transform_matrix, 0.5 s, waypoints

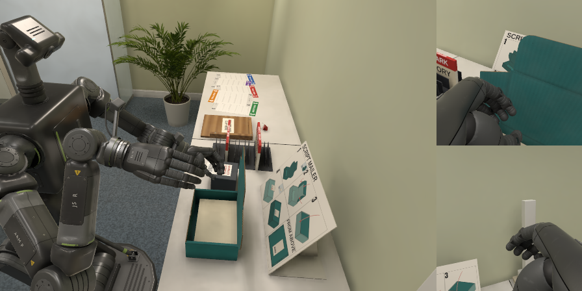R 487 -236 467, 70 37 -61, 69 -57 45, 66, tips 15 7 124, 21 87 126, 4 88 125, -12 88 122, -27 91 109. L 542 36 216, 57 -49 -67, -73 -67 -13, 21, tips 15 -30 123, 21 -66 125, 4 -67 125, -12 -67 122, -27 -70 109. Base. Camera 565 -723 877, -2 82 -58, 100 6 4
right matrix: 0.182 0.689 0.701 0.487 0.734 -0.570 0.369 -0.236 0.654 0.447 -0.610 0.467; gripper: 0.066; thumb: 0.015 0.007 0.124; index: 0.021 0.087 0.126; middle: 0.004 0.088 0.125; ring: -0.012 0.088 0.122; little: -0.027 0.091 0.109
left matrix: 0.388 -0.727 0.566 0.542 -0.556 -0.675 -0.486 0.036 0.735 -0.126 -0.666 0.216; gripper: 0.021; thumb: 0.015 -0.030 0.123; index: 0.021 -0.066 0.125; middle: 0.004 -0.067 0.125; ring: -0.012 -0.067 0.122; little: -0.027 -0.070 0.109
base: 0.000 0.000 0.000

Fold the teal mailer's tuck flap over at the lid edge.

right matrix: 0.031 0.822 0.569 0.549 0.846 -0.325 0.422 -0.154 0.532 0.468 -0.705 0.414; gripper: 0.045; thumb: 0.015 0.016 0.124; index: 0.021 0.076 0.126; middle: 0.004 0.077 0.125; ring: -0.012 0.076 0.122; little: -0.027 0.078 0.109
left matrix: 0.295 -0.685 0.666 0.569 -0.128 -0.719 -0.683 -0.006 0.947 0.117 -0.300 0.233; gripper: 0.025; thumb: 0.015 -0.027 0.124; index: 0.021 -0.067 0.125; middle: 0.004 -0.067 0.126; ring: -0.012 -0.068 0.122
